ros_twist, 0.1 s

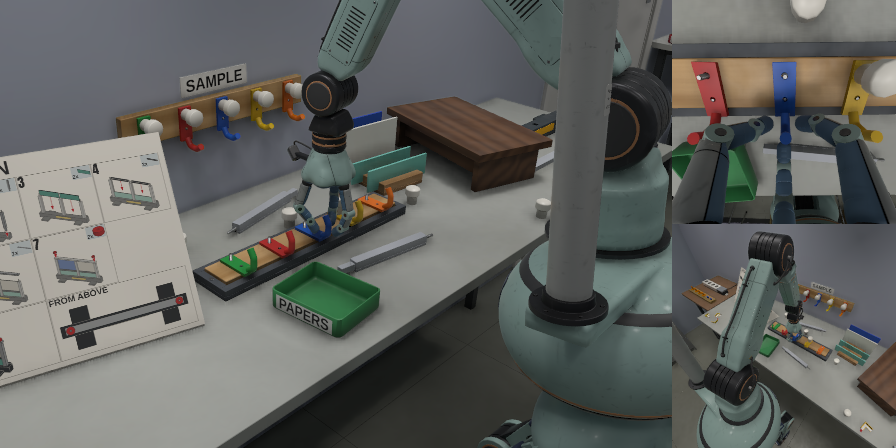R 417 86 62, -1 0 -100, -51 -86 1, 30, tips 0 -23 146, 20 12 146, -20 11 146. Base. Camera -363 905 662, 60 -65 -47, -72 -69 4

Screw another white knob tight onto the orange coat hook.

twist: {linear: {x: -0.007, y: -0.012, z: 0.115}, angular: {x: 0.00, y: 0.00, z: 0.00}}
gripper: {position: 0.050}
thumb: {thumb_x: 0.000, thumb_y: 0.000, thumb_z: 0.000}
index: {index_x: 0.000, index_y: 0.000, index_z: 0.000}
middle: {middle_x: 0.000, middle_y: 0.000, middle_z: 0.000}
cmd_vel: {linear: {x: 0.000, y: 0.000}, angular: {z: 0.00}}
